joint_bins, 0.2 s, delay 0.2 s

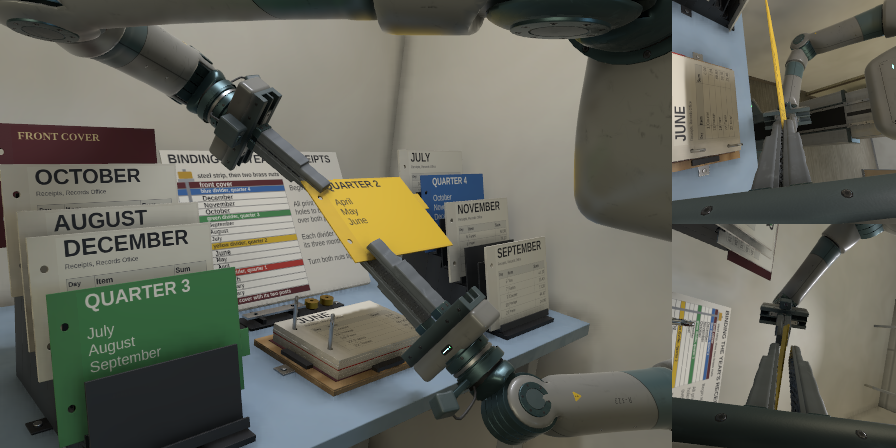R joints 1 13 -72 102 -128 -56 18, 392 108 185, 75 35 56, -57 -8 81, 14. L joints 86 40 -99 86 -35 89 -29, 495 139 260, -68 -52 -52, -57 -8 82, 1. Torso joints 743. Base. Camera -177 580 383, 80 -57 -21, -56 -82 10

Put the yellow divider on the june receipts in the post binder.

128 128 128 128 128 128 128 27 128 128 128 128 128 128 128 0 128 128 128 128
